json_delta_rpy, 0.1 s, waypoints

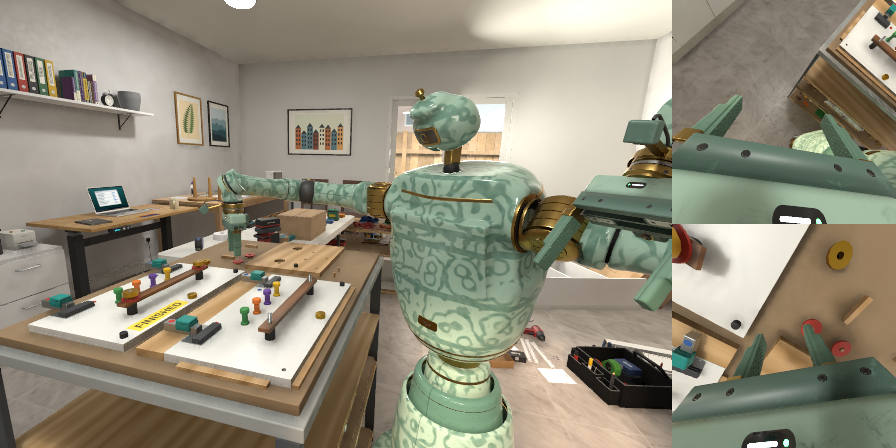R 480 -513 84, 0 0 -100, -6 -100 0, 52. L 369 372 254, 54 -22 -81, -38 -92 -1, 110. Base. Camera 809 489 376, -57 -80 -20, -81 58 2

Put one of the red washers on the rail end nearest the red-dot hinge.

{"right": {"position": {"x": -22.4, "y": -41.9, "z": -15.4}, "rotation": {"roll": -0.5, "pitch": 0.3, "yaw": 3.4}}, "left": {"position": {"x": 0.4, "y": 0.2, "z": -0.2}, "rotation": {"roll": 0.1, "pitch": 0.6, "yaw": 0.0}}, "base": {"forward": 0.2, "left": -0.2, "turn_left": 0.0}}
